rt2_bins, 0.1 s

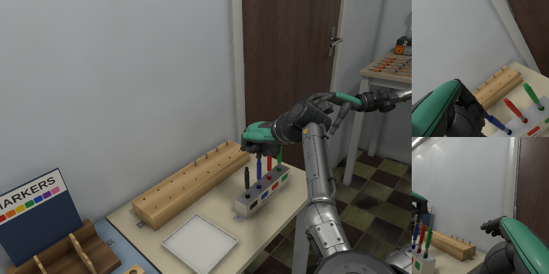R 489 -127 140, 31 79 -53, 69 19 70, 96, tips 15 -12 123, 21 106 124, 4 106 125, -13 107 122, -28 104 102. L 502 189 162, 24 -2 -97, -97 9 -24, 0, tips 21 -44 80, 18 -46 124, 6 -44 74, -10 -40 66, -22 -39 59. Base. Camera 114 709 610, 64 -57 -51, -70 -70 -10

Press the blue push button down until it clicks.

0 128 128 128 128 128 128 0 128 128 128 128 128 128 128 128 128 128 128 128 128 128 128 128 137 130 128 128 128 255 128 128 128 128 128 128 128 128 128 128 128 128 128 128 128 128 128 128
